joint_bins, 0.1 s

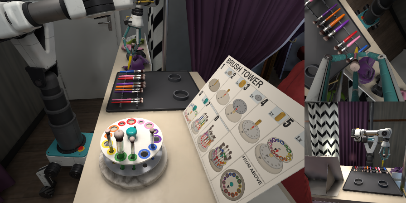R joints 104 0 -96 70 -68 93 131, 459 168 162, -19 -2 -98, -47 88 7, 12, tips 0 -11 198, 14 8 199, -9 6 199. Torso joints 333. Base. Camera 636 -796 466, -5 83 -56, 100 6 0

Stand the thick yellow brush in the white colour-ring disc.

129 135 128 135 128 128 132 0 128 128 128 128 128 128 128 128 128 128 128 128 128
